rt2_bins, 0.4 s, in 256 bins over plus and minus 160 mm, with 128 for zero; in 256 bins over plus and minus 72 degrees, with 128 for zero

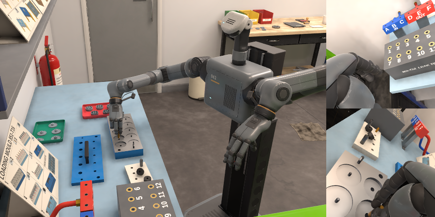R 517 -307 78, 5 5 -100, 50 86 7, 0, tips 17 37 123, 24 52 125, 6 54 124, -13 42 57. L 425 404 330, -1 0 -100, -100 -7 1, 96, tips 17 13 122, 29 -106 123, 6 -107 125, -18 -107 121. Base. Camera 1100 965 928, -49 -74 -46, -83 55 1

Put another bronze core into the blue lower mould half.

0 127 129 126 128 127 128 255 128 128 128 128 128 128 128 128 128 128 128 128 128 128 128 128 128 128 0 128 128 128 128 128 128 128 128 128 128 128 128 128 128 128
